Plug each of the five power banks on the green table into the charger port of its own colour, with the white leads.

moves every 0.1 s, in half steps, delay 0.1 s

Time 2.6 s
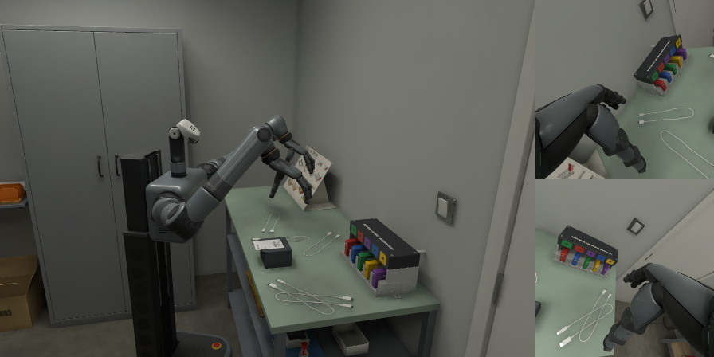C517 R519609555500600500598500482096t517487622i529606624m506607625r482607621e440616518 L534618667501600501402501518096t517513622i529394623m506393625r482393621e475617742

hold
Rm500498500
Rm500481499r501490501
Rm500456486r504458495
Ri500499500m500445464r505437468
Rm500459457r504449448
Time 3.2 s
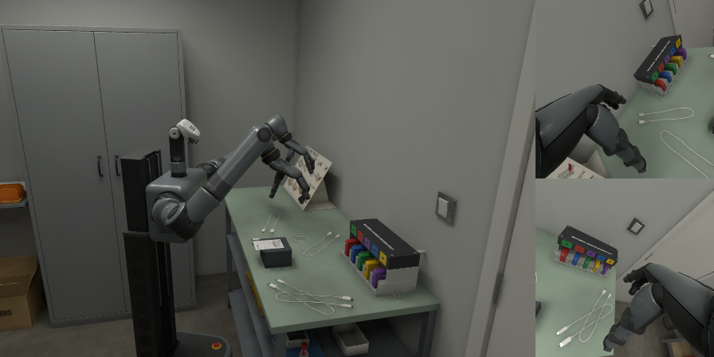C517 R519609555500600500598500482080t517487622i529605624m506562610r486563614e440616518 L534618667501600501402501518096t517513622i529394623m506393625r482393621e475617742

Rr501477454
hold
Rm500498494r500500492
Rm500500495
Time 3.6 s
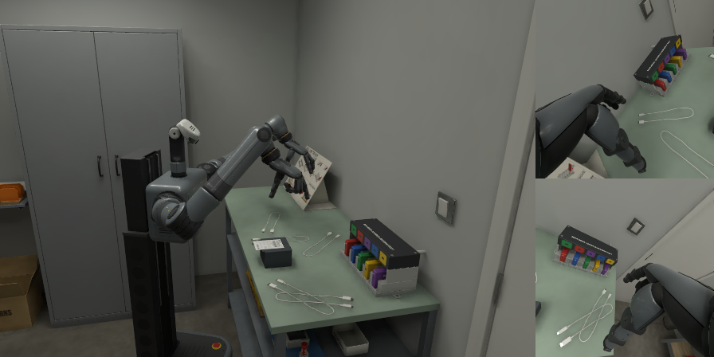C517 R519609555500600500598500482071t517487622i529605624m506544579r487540568e440616518 L534618667501600501402501518096t517513622i529394623m506393625r482393621e475617742

R500496500r500500499 L500496500
R500488500e500488500 L500488500e500488500
R500478500e500476500 L500478500e500476500
R498468500e498466500 L498468500e498466502
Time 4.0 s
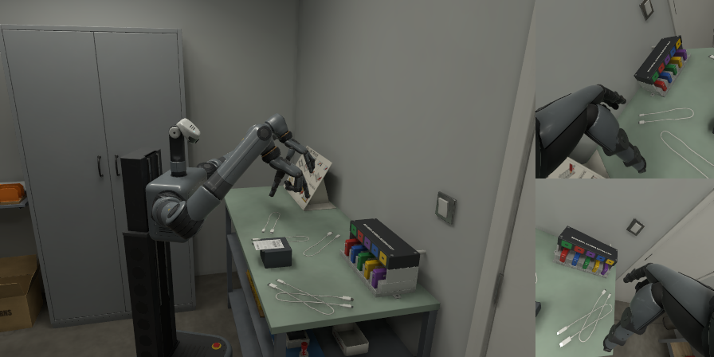C517 R520607555500600500598500482071t517487622i529605624m506544575r487540567e440614518 L534615667501600501402501518096t517513622i529394623m506393625r482393621e475615742

R498458500e502462502 L498458500e500462498
R500452500e504460502 L498452500e504462496
R500454502e504458502 L500452500e504460496
R500460500e500460500 L502460500e500460500
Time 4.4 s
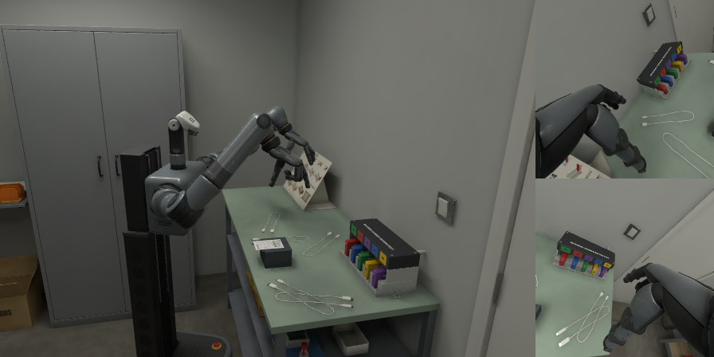C517 R519597555500600500598500482071t517487622i529605624m506544575r487540567e441605518 L534605667501600501402501518096t517513622i529394623m506393625r482393621e476606741

R500462500e500462500 L500464500e500462502
R500460500e500460500 L498460500e500460502
R500458500e498458500 L500458500e500458500
R498460500e498460500 L500460502e500460500
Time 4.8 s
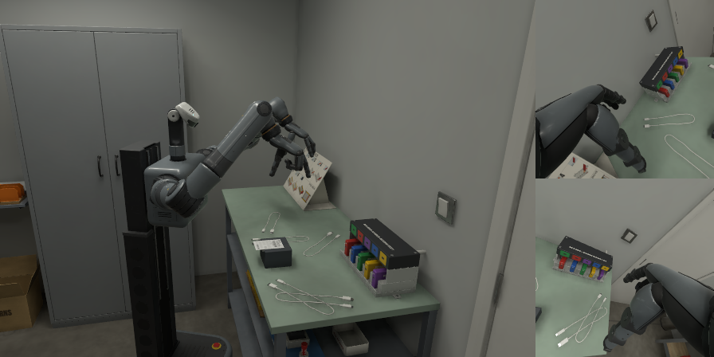C517 R520588555500600500598500482071t517487622i529605624m506544575r487540567e441596518 L534597667501600501402501518096t517513622i529394623m506393625r482393621e476597741

R498460500e500460500 L500460502e500460500
R500460500e500460500 L500460500e500458502
R500456500e500456500 L500456500e500456500
R500456500e500456500 L500456500e500456500
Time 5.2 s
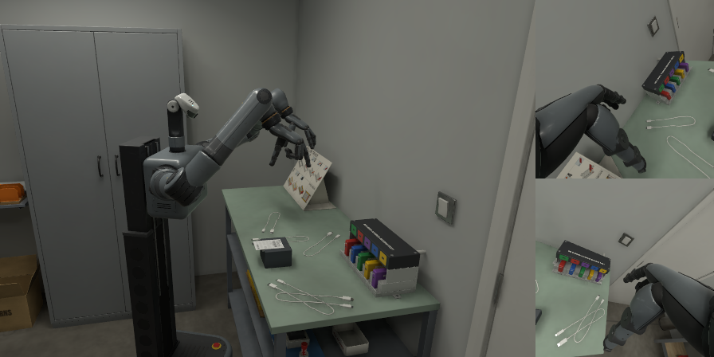C517 R519579555500600500598500482071t517487622i529605624m506544575r487540567e441587518 L534588668501600501402501518096t517513622i529394623m506393625r482393621e476588741

R500458500e500458500 L498458500e500456500
R500458500e500458500 L498458500e500458500
R500456500e500458500 L500456500e500458500
R500458500e498458500 L500458500e500458500
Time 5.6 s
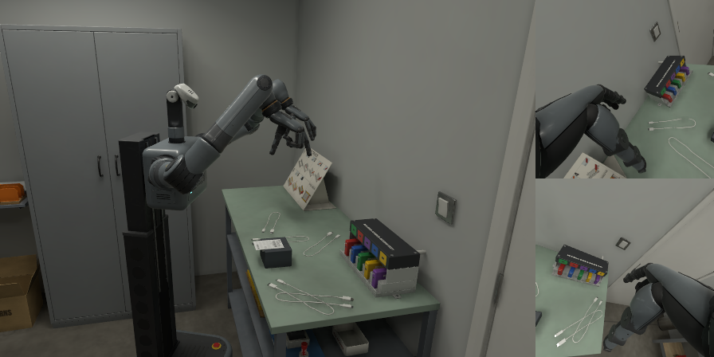C517 R520570555500600500598500482071t517487622i529605624m506544575r487540567e441578518 L534578667501600501402501518096t517513622i529394623m506393625r482393621e476579741

R500462500e498460500 L500462500e500460500
R498462500e500462500 L500462500e500462500
R500464500e500464498 L500464500e500462502
R500472500e494464495 L500472500e495462506
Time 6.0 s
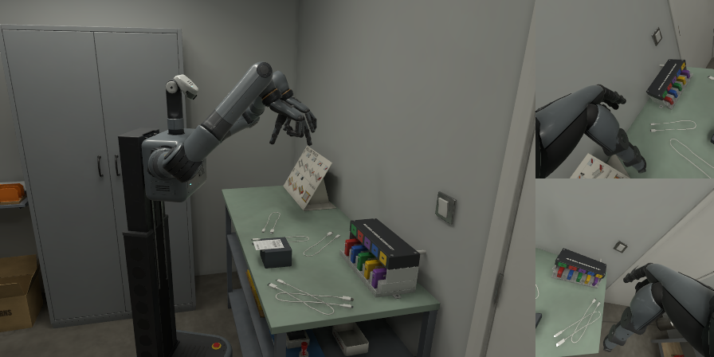C517 R519561555500600500598500482071t517487622i529605624m506544575r487540567e441569518 L534570667501600501402501518096t517513622i529394623m506393625r482393621e476571741

R500484502e494476497 L500484500e495474506
hold
R500498500
hold
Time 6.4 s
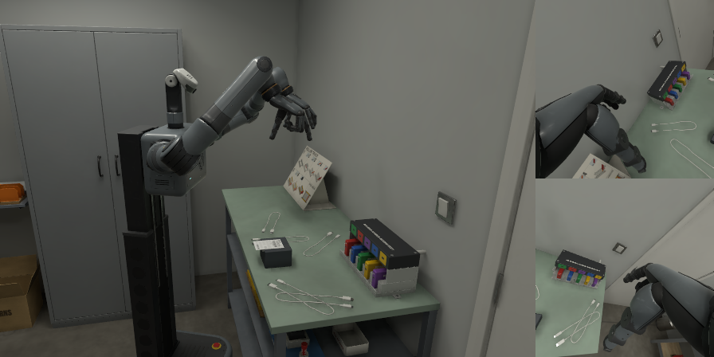C517 R519560555500600500598500482071t517487622i529605624m506544575r487540567e440566518 L534568668501600501402501518096t517513622i529394623m506393625r482393621e475567742

L500498500
hold
B500500502
B499500510
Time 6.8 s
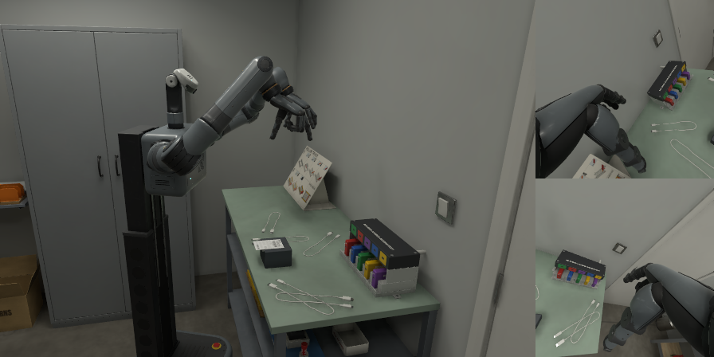C517 R520560555500600500598500482071t517487622i529605624m506544575r487540567e440566518 L534568668501600501402501518096t517513622i529394623m506393625r482393621e475567742

B497500525
B496500541
R499498508 L499498508 B494500555
B493500564
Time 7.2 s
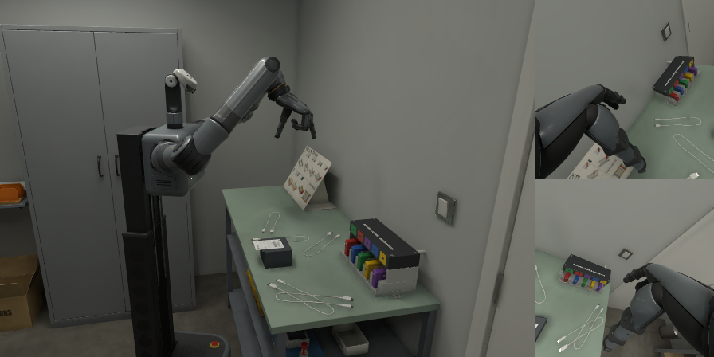C517 R526560568500600500600500493071t517487622i529605624m506544575r487540567e451566523 L529568682501600501400501507096t517513622i529394623m506393625r482393621e462567750

R499498508 L497500508 B493500571
B493499574
B492499573
B492499568
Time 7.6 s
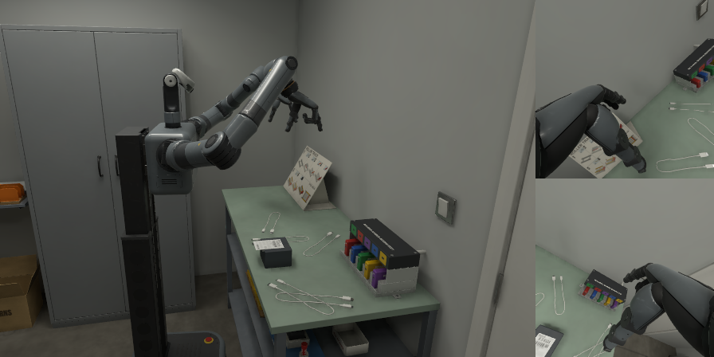C517 R535560599500600500599500514071t517487622i529605624m506544575r487540567e471566538 L513568710501600501401501486096t517513622i529394623m506393625r482393621e433567762

B493500560
L498498498 B495500550
R500500496 B496500537
L504500496 B498500522
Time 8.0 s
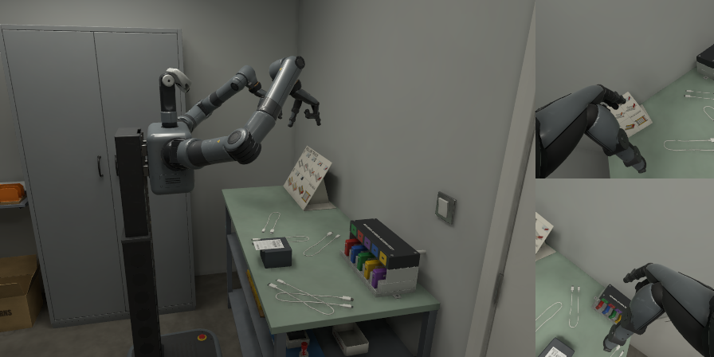C517 R536559622500600500595500530071t517487622i529605624m506544575r487540567e484566551 L497568728501600501404501470096t517513622i529394623m506393625r482393621e411567766

L505500494 B499500508
R503500492 B500500506
L503498494 B500500514
B500500527
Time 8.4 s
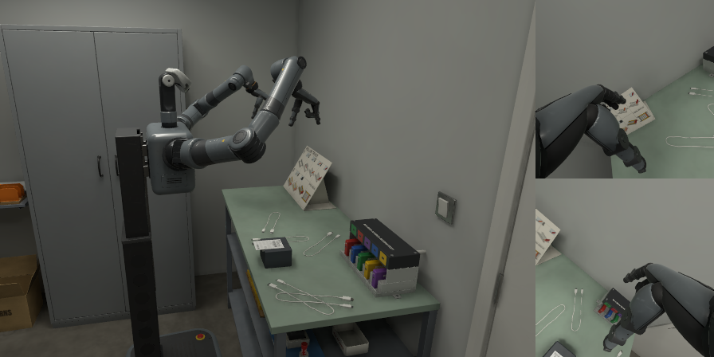C517 R538560624500600500595500532071t517487622i529605624m506544575r487540567e486566553 L496568730500600501405501468096t517513622i529394623m506393625r482393621e408567767

R497498508 L497500506 B500500538
L495502510 B500500547
B500500554
L498500502 B500500561
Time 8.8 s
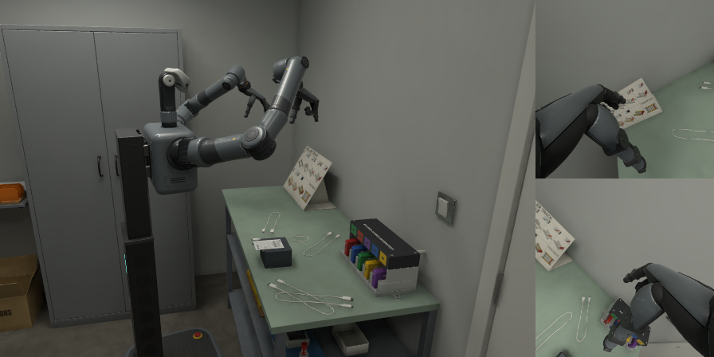C517 R538559645500600500589500545071t517487622i529605624m506544575r487540567e496566567 L482568744500600501410501455096t517513622i529394623m506393625r482393621e390567768

R500500498 L498498498 B500500567
R498500500 B500500572
B500500577
B500500580
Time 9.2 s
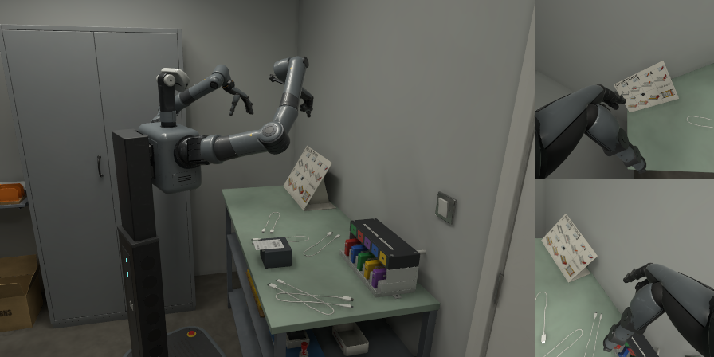C517 R534560672500600500580500560071t517487622i529605624m506544575r487540567e506566584 L462568758500600501420501440096t517513622i529394623m506393625r482393621e370567767

B500500582
B500500582
L498498498 B500500582
B500500579
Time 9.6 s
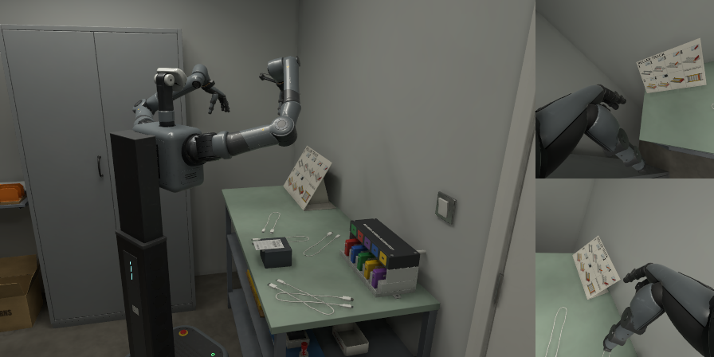C517 R519560710500600500561500580071t517487622i529605624m506544575r487540567e517566622 L426568774500600501439501421096t517513622i529394623m506393625r482393621e333567755

B500500575
B500500571
B500500566
B500500558
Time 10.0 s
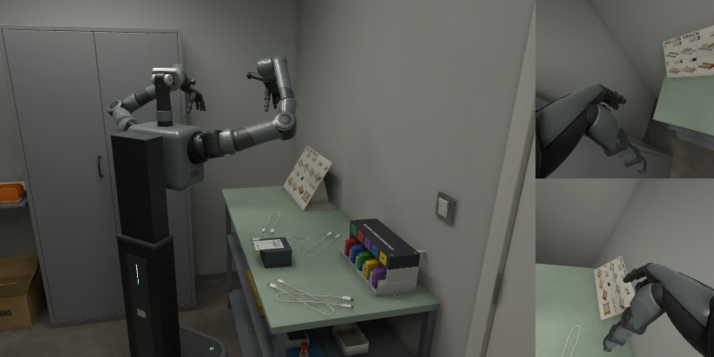C517 R501559736500600500542500591071t517487622i529605624m506544575r487540567e517566650 L396568779500600501458501409096t517513622i529394623m506393625r482393621e309567740

R502500498 L502500498 B500500550
B500500541
R504500496 B500500533
B500500523
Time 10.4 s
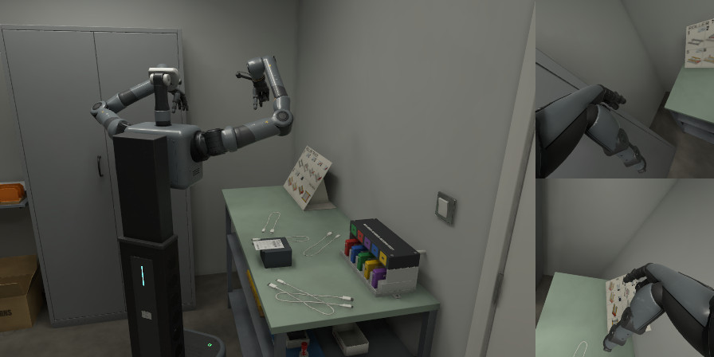C517 R488559749500600500531500595071t517487622i529605624m506544575r487540567e515566664 L379568778500600501469501405096t517513622i529394623m506393625r482393621e299567731

L504498498 B500500513
R502500498
L504500500
hold
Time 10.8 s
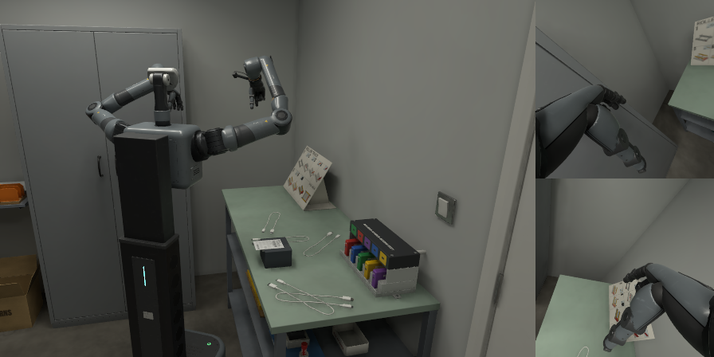C517 R485559752500600500528500596071t517487622i529605624m506544575r487540567e514566669 L375568778500600501472501404096t517513622i529394623m506393625r482393621e295567727

hold
hold
hold
R514518485500510502500t500504501i499491501
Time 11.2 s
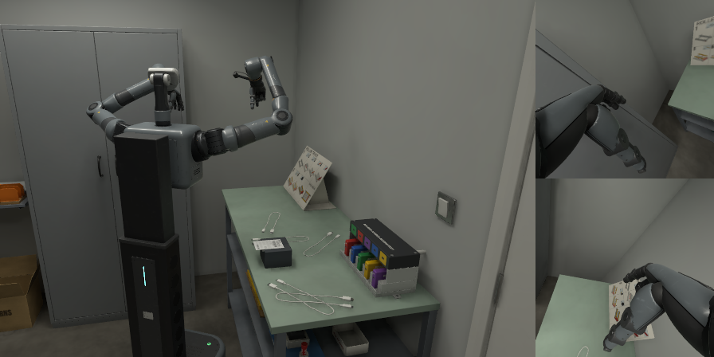C517 R485559752500600500528500596071t517487622i529605624m506544575r487540567e514566669 L375568778499600501472501404096t517513622i529394623m506393625r482393621e295567727

R530538469500522504500t500510502i499485502
R547558453500532504500t500510501i499485497
R557572442499540506500t500512500i499487491
R561578436501544506500t500511495i499488485
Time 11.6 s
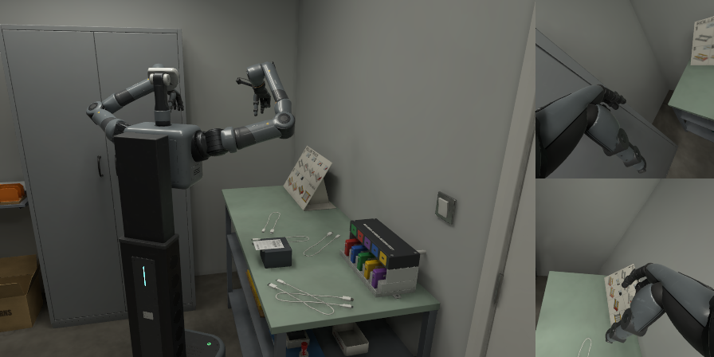C517 R494571743496600500548502587050t517499624i527586621m506544575r487540567e518569653 L375568778500600501472501404096t517513622i529394623m506393625r482393621e295567727

R561580436501544506500t500513488i499489488
R559580438501544506500t500512485i499490493
R557580438501546506500t500510489i499490498
R559580438501546506500t500510495i499495500e428408404
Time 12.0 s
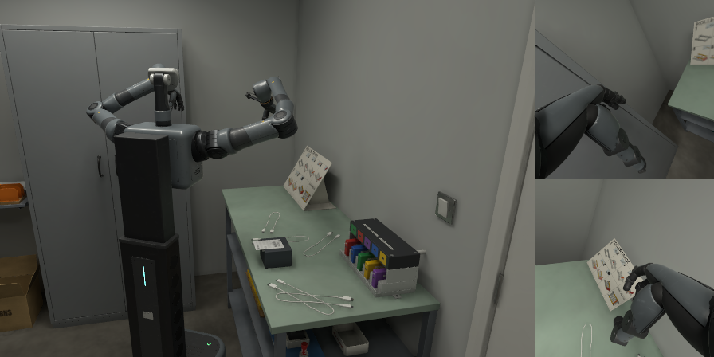C517 R507589730492600503575504566027t517515609i526572609m506544575r487540567e512556626 L375568778499600501472501404096t517513622i529394623m506393625r482393621e295567727

R561578436501546506500t500510498i500495500
R563578437503546506500i500499500
R565582437504546504500t500504498i499493497m500500499r500500499
R563582437504544504500t500497500i500498500m500499500r500501500
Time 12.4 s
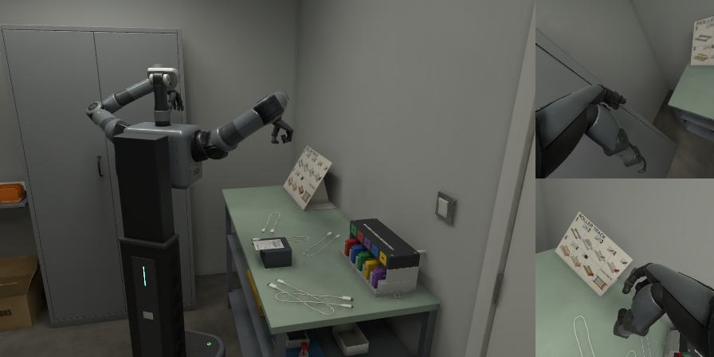C517 R520607717490599509593506537014t517525607i526567608m506544575r487540567e500544614 L375568778500600501472501404096t517513622i529394623m506393625r482393621e295567727

R561582436504544504500t500501500m500500501r500500501
R559582436506546503500t500502501i500501501m500500501r500500501
R559582436506546503500t500504500
R561582438506546503500t501506498i500493497m500500498r500500498
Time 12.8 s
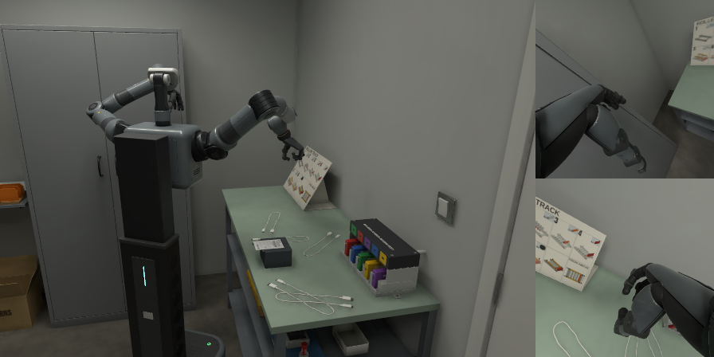C517 R534624703491598516599509505012t517526608i526566609m506544575r487540567e496541613 L375568778500600501472501404096t517513622i529394623m506393625r482393621e295567727

R563582439506546503500t500501500i500500501m500500499r500500499
R561582438506546501500i500501501
R559580438506546501500m500500501r500500501
R559580438506546501500
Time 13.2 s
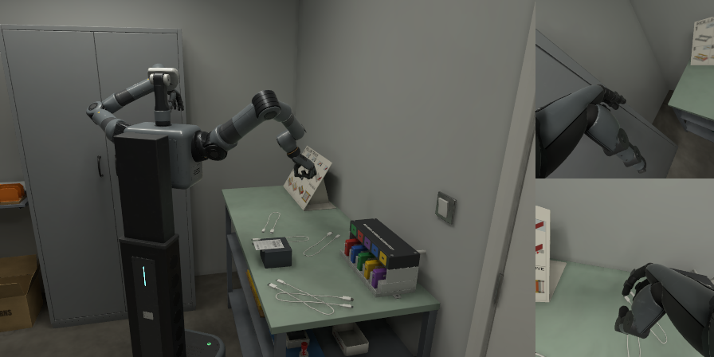C517 R547642690495597523595511471011t517527608i526565609m506544574r487540566e500543617 L375568778500600501472501404096t517513622i529394623m506393625r482393621e295567727

R559582438506546499500i500501500
R559582436506546499500
R559582438506546499500
R559582438506546499500
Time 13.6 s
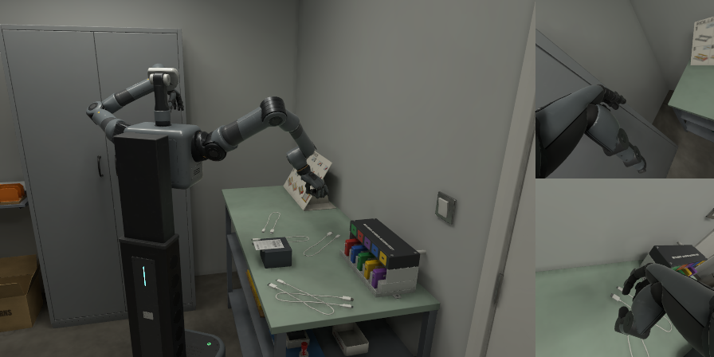C517 R561660677504596528580513441011t517527608i526566609m506544575r487540567e508551621 L375568778500600501472501404096t517513622i529394623m506393625r482393621e295567727

R559580440506546497500
R557576442504544496500
R552574445504540496500
R541564456504532496500
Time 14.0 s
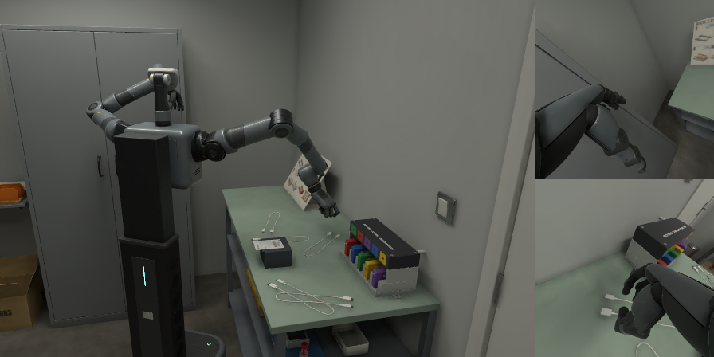C517 R573677664515595529557515420011t517527608i526566609m506544575r487540567e515564624 L375568778500600501472501404096t517513622i529394623m506393625r482393621e295567727

R530556467502524498500
R518542484500514498500
R507530495500506498500
R500516498
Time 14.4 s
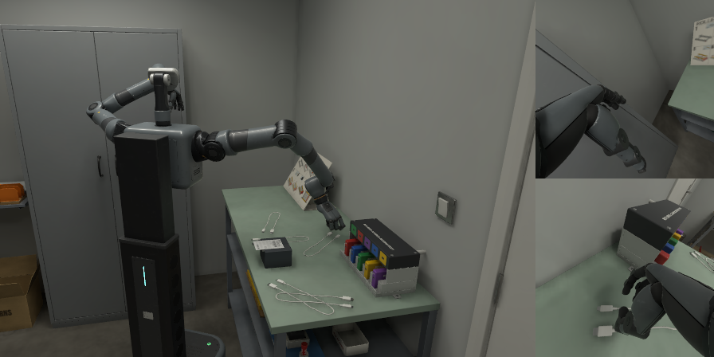C517 R578686660519594528548516413011t517527608i526566609m506544575r487540567e517571626 L375568778499600501472501404096t517513622i529394623m506393625r482393621e295567727

hold
hold
hold
hold
R502518500500502500500
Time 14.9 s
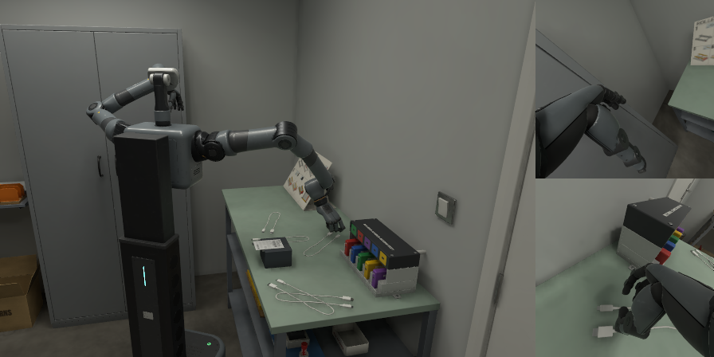C517 R578688660520594528547516413011t517527608i526566609m506544575r487540567e518573626 L375568778499600501472501404096t517513622i529394623m506393625r482393621e295567727

R504536498
R506546497500502500500
R508548497500504500500
R506544499
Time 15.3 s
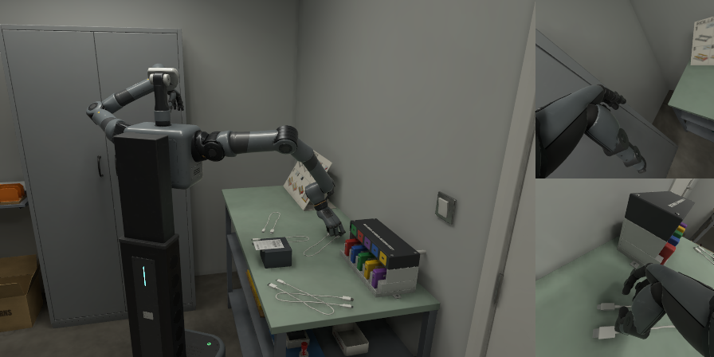C517 R579695659520594528546516413011t517527608i526566609m506544575r487540567e519580628 L375568778500600501472501404096t517513622i529394623m506393625r482393621e295567727

R502536498
R500526500
R498522502
R496522502
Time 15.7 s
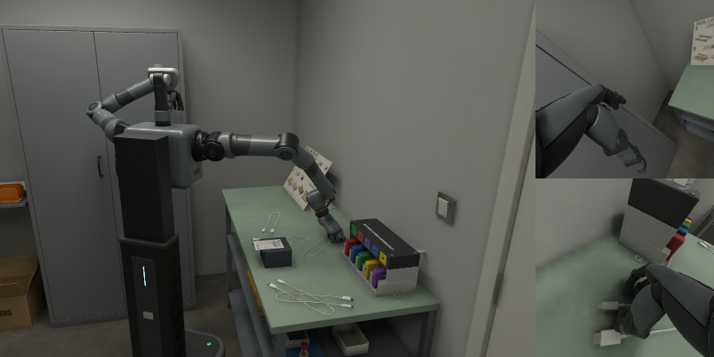C517 R580701659521594527545515412011t517527608i526564607m506544575r487540567e520585629 L374568778500600501472501404096t517513622i529394623m506393625r482393621e295567727

Ri500503503
hold
Ri500504504
Ri500505505
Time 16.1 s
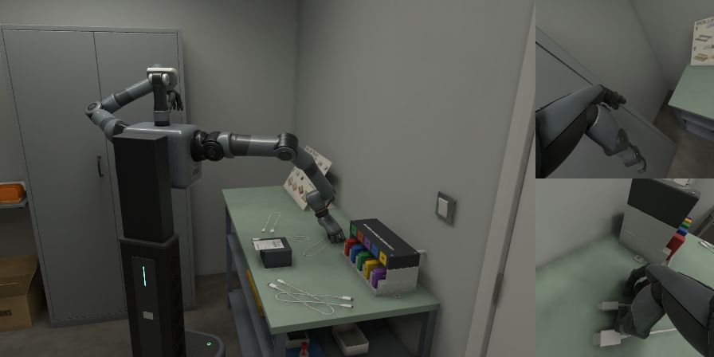C517 R580701659522594527545515412010t518527608i526563606m506544575r487540567e520585629 L374568778500600501472501404096t517513622i529394623m506393625r482393621e295567727

R496520504
R496516504t499501500i500506505
R496510504
R498504502i500506505
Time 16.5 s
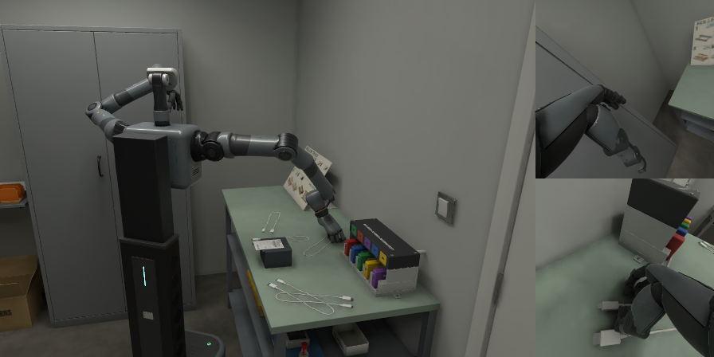C517 R580701659522594527545515412010t517527608i526564608m506544575r487540567e520585629 L374568778500600501472501404096t517513622i529394623m506393625r482393621e295567727

R498500502i500506505
hold
R500502500
Ri500504502
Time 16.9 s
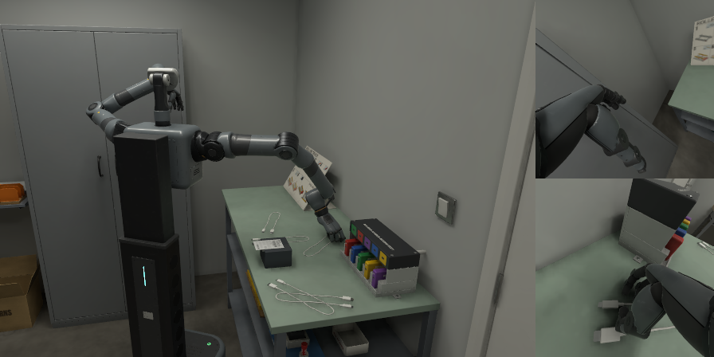C517 R580700659521594527545515412011t517528608i526566611m506544575r487540567e520584629 L374568778500600501472501404096t517513622i529394623m506393625r482393621e295567727

Ri500504501
Rt501503500i500496500
Rt500505500i499493499
Ri499493498
Rt500502500i499493498
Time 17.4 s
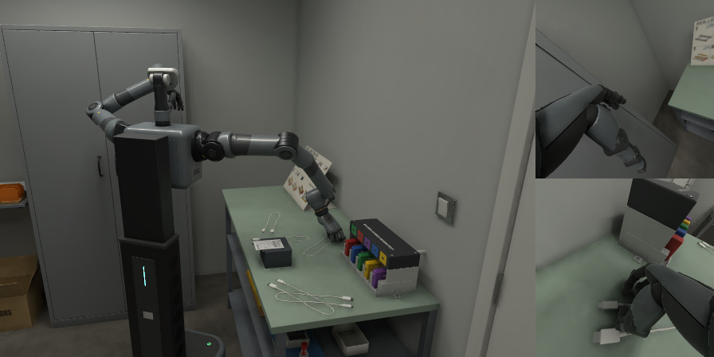C517 R580700659521594527545515412005t517531608i525562610m506544575r487540567e520584629 L375568778500600501472501404096t517513622i529394623m506393625r482393621e295567727

Ri499494499
Rt500501500i499495500
Rt500502500i499495500
Rt500504500i499495500
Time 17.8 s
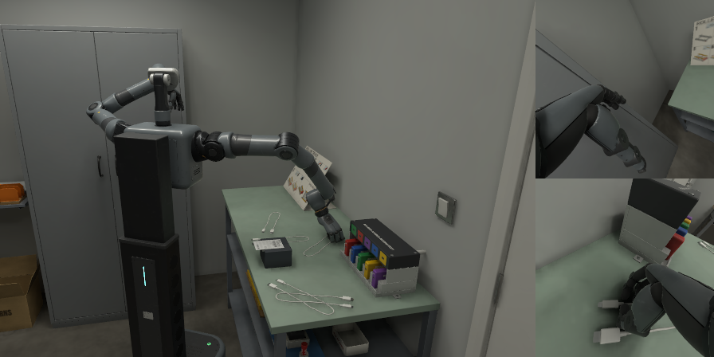C517 R580700659521594527545516412000t517533608i525555609m506544575r487540567e520584629 L375568778499600501472501404096t517513622i529394623m506393625r482393621e295567727

Rt500505500
Rt500505500
R500498500t501502498i500497498
R500492500t502508495i499491494m500500497r500500497
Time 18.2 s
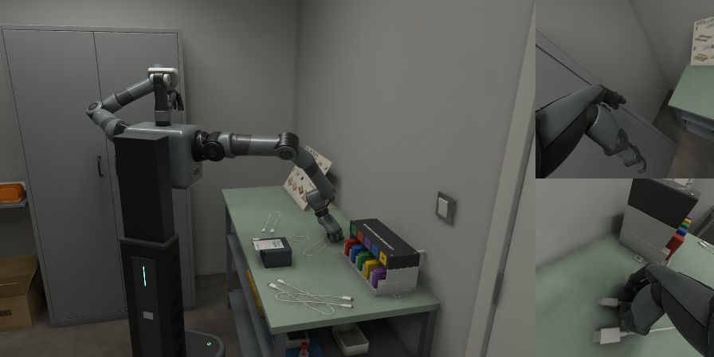C517 R580700659520594527545516412000t517536608i524551610m506544575r487540567e520584629 L375568778499600501472501404096t517513622i529394623m506393625r482393621e295567727

R500482500t503514492i499486490
R500466500t503516492i499485490m500500497r500500497
R500456500m500500497r500500497
R500454500m500500497r500500497
